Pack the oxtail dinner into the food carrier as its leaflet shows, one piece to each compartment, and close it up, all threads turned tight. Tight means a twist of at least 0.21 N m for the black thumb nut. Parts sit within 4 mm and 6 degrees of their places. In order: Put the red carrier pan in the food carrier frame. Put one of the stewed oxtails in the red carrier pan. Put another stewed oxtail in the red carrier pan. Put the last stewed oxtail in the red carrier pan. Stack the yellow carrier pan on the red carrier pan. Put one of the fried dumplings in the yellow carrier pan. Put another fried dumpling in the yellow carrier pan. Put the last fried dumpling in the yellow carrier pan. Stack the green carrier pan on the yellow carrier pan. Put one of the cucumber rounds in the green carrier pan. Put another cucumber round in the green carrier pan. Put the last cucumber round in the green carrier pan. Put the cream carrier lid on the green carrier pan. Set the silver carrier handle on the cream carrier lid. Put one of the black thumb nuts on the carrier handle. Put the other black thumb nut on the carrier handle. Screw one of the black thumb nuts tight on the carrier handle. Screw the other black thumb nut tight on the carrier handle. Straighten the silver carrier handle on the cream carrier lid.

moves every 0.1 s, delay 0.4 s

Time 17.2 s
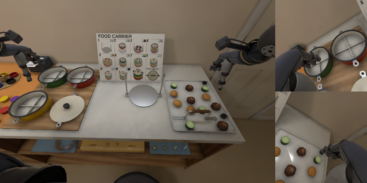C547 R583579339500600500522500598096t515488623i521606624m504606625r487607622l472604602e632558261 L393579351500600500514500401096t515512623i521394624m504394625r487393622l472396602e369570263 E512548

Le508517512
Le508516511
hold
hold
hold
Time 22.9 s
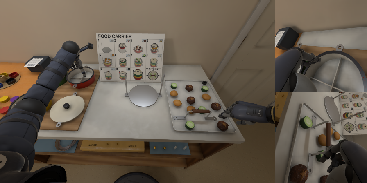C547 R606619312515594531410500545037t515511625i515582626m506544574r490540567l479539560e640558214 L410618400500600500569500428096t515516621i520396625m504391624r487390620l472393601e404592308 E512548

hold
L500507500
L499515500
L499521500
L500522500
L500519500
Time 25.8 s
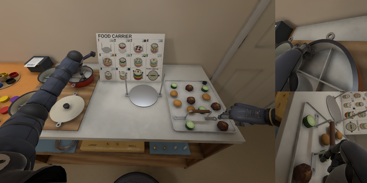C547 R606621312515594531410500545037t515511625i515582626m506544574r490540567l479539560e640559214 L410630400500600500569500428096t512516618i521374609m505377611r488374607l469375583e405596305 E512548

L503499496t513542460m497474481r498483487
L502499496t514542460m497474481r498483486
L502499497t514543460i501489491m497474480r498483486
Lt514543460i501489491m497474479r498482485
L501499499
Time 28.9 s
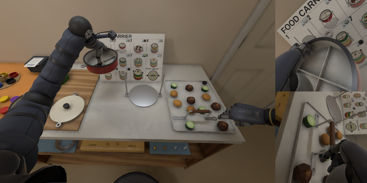C547 R606621312515594531410500545037t515511625i515582626m506544574r490540567l479539560e640559214 L460588380497600497497497400096t514511621i520369606m504370609r488370605l469375583e411587314 E512548

L540489485499518500500e514489510
L541489485499518499500i502498498
L541489485499518500500t513546459i502498499
L541489485499518500500e518486510
L540491485500517500500i502498499e516484509
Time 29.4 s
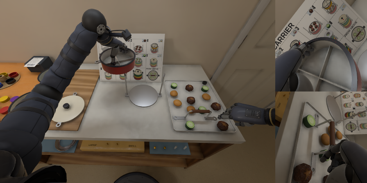C547 R606621312515594531410500545037t515511625i515582626m506544574r490540567l479539560e640559214 L482583372495600497462496407096t513511621i521369606m504370609r488370605l469375583e419584320 E512548

L537495486500515500500
L530505488499511499500i501499499
L520518493
L510528497500501500500
L503531499i500499500
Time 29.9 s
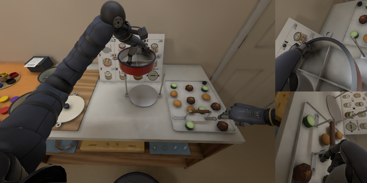C547 R606621312515594531410500545037t515511625i515582626m506544574r490540567l479539560e640559214 L504578364494600497434494425096t514511621i522369606m504370609r487370605l469375583e430578325 E512548

L500529499
L499524499i500500499m496478480
L500515499i500500499
L500506500t512546459
Li499501501r497479480
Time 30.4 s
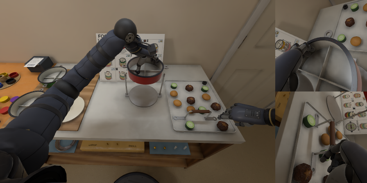C547 R606621312515594531410500545037t515511625i515582626m506544574r490540567l479539560e640559214 L512591361493600497429493430096t514511621i522369607m504371609r487370605l469375583e435583324 E512548

Lm496477480
hold
L499500499
L499502499500498500500
L499504499
L500504499r497479479
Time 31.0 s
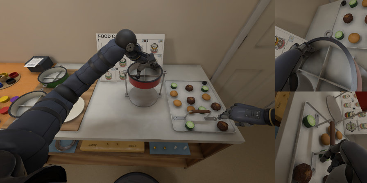C547 R606621312515594531410500545037t515511625i515582626m506544574r490540567l479539560e640559214 L512596361494600497429493430096t514511621i521370607m504371609r487370605l469375583e433588322 E512548

L500504500m497476480
L500504500
L499504500
L499503499m496477479
L500502499r496479479
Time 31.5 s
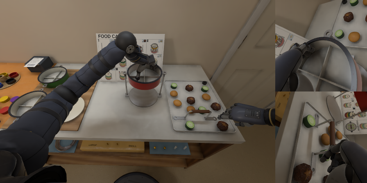C547 R606621312515594531410500545037t515511625i515582626m506544574r490540567l479539560e640559214 L511598361494600497430493429096t514511621i521370607m504371609r488370605l469375583e432589322 E512548

hold
Lr496479478
hold
hold
Lr496478478
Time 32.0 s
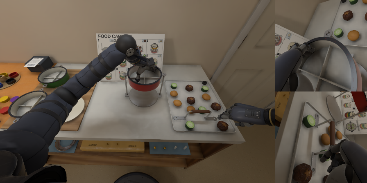C547 R606621312515594531410500545037t515511625i515582626m506544574r490540567l479539560e640559214 L511600361494600497430493429096t514511621i521370607m504370609r488370605l469375583e432590321 E512548

R500503500 L500504500m496478480
R500509499 L500514500
R500516499 L500525500t511546459
R500520499 L500533500
R500519499 L500537500
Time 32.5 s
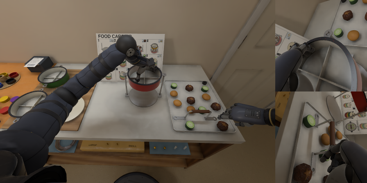C547 R606621312515594531410500545037t515511625i515582626m506544574r490540567l479539560e640559214 L511601361494600497430493429096t514511621i521370607m504370609r488370605l469375583e432590321 E512548

R500515499 L499537500501499501500t511546459m497478480
R500509500 L499534499
L500530499
L500523500t511546459
L500516500
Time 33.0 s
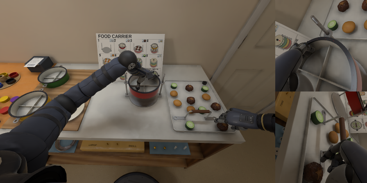C547 R606630311515594531410500545037t515511625i515582626m506544574r490540567l479539560e640560215 L511617361493600497430493429096t514511621i521370607m504369609r488370605l469375583e430597317 E512548

R500500500 L500509499m497479481
L500503499t511546459
Lr495478478
hold
hold
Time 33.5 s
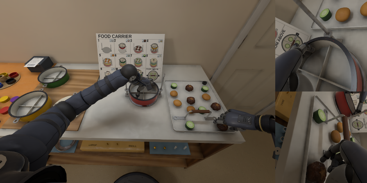C547 R606632311515594531410500545037t515511625i515582626m506544574r490540567l479539560e640561216 L511630361493600497431493428096t514511621i521370607m504369609r488370605l469375583e428603312 E512548

Rt500507500i500493500 L504499504t505528486i500507507m499500502r498499501l502507508
Rt500511500i500488500 L507499507t502515495i500512510m500510509r499509508l503510511
Rt500511500 L506499507t501510496i500513510m500510509r500511509l502510510
Rt500499500i500498500 L504502505t501500500i500515509m500511508r500511508l501511509
Rt500504499i501493499m500500499r500500499l500500499 Lt500489504i500504502m500500499r500507505l500505504
Rt500510498i501488497m500500497r500500497l500500497 L501501501t500473507i500508502m500502499
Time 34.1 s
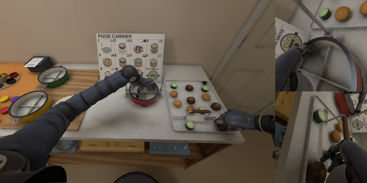C547 R607632311515594531410500545035t515512625i515580626m506544574r490540567l479539560e641561216 L512631362493600497431493428096t514512621i521372609m504372610r488371606l470376585e429603312 E512548

Rt501515497i502485497 L500491500498496501500t501460504i499514503m500505499
Rm500500497r500500497l501500497 L500476501498492500500t502457499i499518504m500507501
Rt501516497i502485497m500500497r500500497l501501497 L498459500500489500500t501470497
R500498499i501485497m501500497r500500497 L493450498500487500500t499536496i501492500m500500504r500504502l500504503e504480514
R500486499500501500500m501500497r500500497l500500498 L480452497500486500500i501489500e494480511
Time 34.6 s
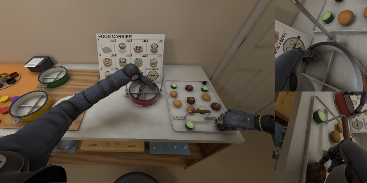C547 R607632312515594531410500545027t515516625i515574626m506543573r490540565l479539559e641561216 L514630364493600499431495428096t515507624i521388620m504387619r488386617l472387596e431603314 E512548

R499472501500502500500m500500497r500500497l500500498 L466462495500485500500i501489498
R495458502500503499500 L454478493500485500500i500496499
R491449505500504499500m500500497r500501498l500501498 L447491492501486500500
R483450512500505500500 L444500492500486500500
R473458519500505500500 L444502492500485500500
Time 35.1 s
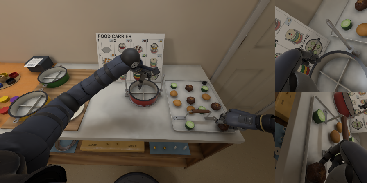C547 R606630311515594531411500545025t516518624i515574625m507543568r490540561l479540554e640560215 L510609363494600497447494415094t515502625i521395624m504391623r488389619l472392599e431595319 E512548

R464469526500504500500t500514498m500501499r500501499l500501499e502507538 L444504492500485500500
R459478530500504500500e498509550 L445504493500485500500
R455483531500505500500e495510554 L445503492500486500500
R454486530500505500500m500501499r499501499 L444503492500486500500
R455485531500504500500 L444503492501485501500
